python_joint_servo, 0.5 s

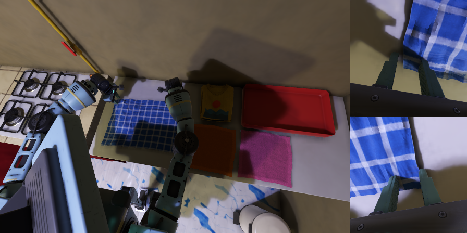R joints 105 13 -80 38 77 -84 -68, 680 -199 15, 0 0 -100, 100 5 0, 32. L joints 110 17 -95 48 88 -80 -56, 665 190 16, 0 1 -100, -100 -5 0, 33. Torso joints 383. Base. Camera 280 -347 898, 33 16 -93, 16 -98 -11
right.servo_j([1.838, 0.231, -1.399, 0.670, 1.337, -1.469, -1.187])
right.gripper.move(0.032)
left.servo_j([1.920, 0.292, -1.650, 0.831, 1.537, -1.388, -0.970])
left.gripper.move(0.033)
torso.move(0.383)
base.move(0.000, 0.000, 0.000)

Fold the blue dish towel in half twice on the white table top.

right.servo_j([1.834, 0.228, -1.399, 0.663, 1.335, -1.464, -1.191])
left.servo_j([1.915, 0.289, -1.649, 0.824, 1.535, -1.383, -0.973])
